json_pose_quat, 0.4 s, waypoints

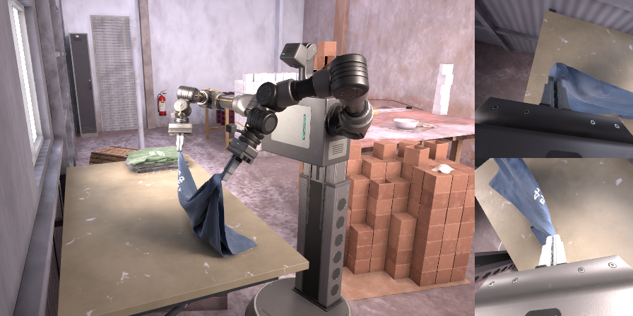R 414 -421 1043, 38 43 -82, 75 -66 0, 2. L 592 163 1100, 58 -17 -80, -28 -96 0, 4. Base. Camera 1244 1032 1467, -60 -75 -27, -78 63 0
{"right": {"position": [0.414, -0.421, 1.043], "rotation": [0.125, -0.868, -0.395, -0.274], "gripper": 0.002}, "left": {"position": [0.592, 0.163, 1.100], "rotation": [0.044, 0.939, -0.134, 0.313], "gripper": 0.004}, "base": [0.000, 0.000, 0.000]}

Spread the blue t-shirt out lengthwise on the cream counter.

{"right": {"position": [0.413, -0.422, 1.042], "rotation": [0.127, -0.865, -0.399, -0.275], "gripper": 0.000}, "left": {"position": [0.609, 0.158, 1.084], "rotation": [0.043, 0.941, -0.134, 0.307], "gripper": 0.000}}
